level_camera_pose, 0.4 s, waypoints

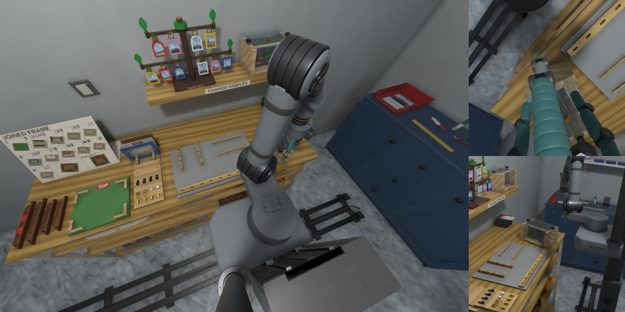R 239 611 424, -1 100 0, -96 -1 -28, 80. Camera 864, 0 84 54, 100 0 0
R560653356499600500404499472080

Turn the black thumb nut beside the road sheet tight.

done
